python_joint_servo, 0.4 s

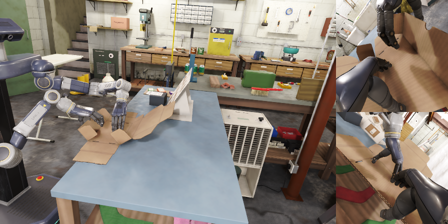R joints 12 57 -57 107 25 -83 36, 501 54 47, 27 16 -95, 83 47 31, 75, tips 15 2 124, 21 91 125, 4 91 125, -12 92 122, -27 94 108. L joints 34 77 -62 63 94 -82 -55, 592 149 15, 7 -1 -100, -20 98 -2, 96, tips 15 12 122, 21 -106 124, 4 -107 125, -13 -107 122, -28 -104 102. Torso joints 395. Base. Camera 1120 -826 575, -23 90 -38, 96 27 7
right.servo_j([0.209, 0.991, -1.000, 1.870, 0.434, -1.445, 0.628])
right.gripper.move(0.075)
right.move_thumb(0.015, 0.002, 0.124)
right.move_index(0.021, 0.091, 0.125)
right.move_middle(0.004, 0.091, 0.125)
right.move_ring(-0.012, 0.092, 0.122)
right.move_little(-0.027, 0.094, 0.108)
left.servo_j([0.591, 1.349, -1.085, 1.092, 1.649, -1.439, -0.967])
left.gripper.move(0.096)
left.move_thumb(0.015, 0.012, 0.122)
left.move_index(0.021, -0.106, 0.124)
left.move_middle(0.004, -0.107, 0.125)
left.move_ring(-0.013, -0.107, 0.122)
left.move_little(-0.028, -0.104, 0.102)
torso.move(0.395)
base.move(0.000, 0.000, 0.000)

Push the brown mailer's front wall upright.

right.servo_j([0.035, 1.114, -0.943, 1.640, 0.419, -1.649, 0.785])
right.move_index(0.021, 0.092, 0.125)
right.move_middle(0.004, 0.092, 0.125)
right.move_little(-0.028, 0.093, 0.108)
left.servo_j([0.595, 1.327, -1.092, 1.086, 1.644, -1.432, -0.978])
left.gripper.move(0.088)
left.move_thumb(0.019, 0.009, 0.122)
left.move_middle(0.005, -0.097, 0.127)
